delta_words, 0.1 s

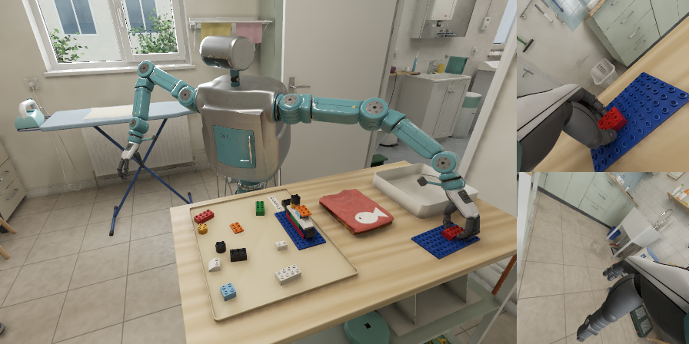R -607 608 1154, 0 100 0, -40 0 -92, 96, tips 15 -12 123, 21 106 124, 4 106 125. L 617 579 669, 1 100 0, -39 0 92, 26, tips 15 -25 124, 21 -66 125, 4 -66 125. Base. Camera 604, -1 47 88, 100 1 0

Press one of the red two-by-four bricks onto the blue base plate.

R right 0 L right 0 tipaway 0 close 13t501497499i500502500m500501500 B500500500
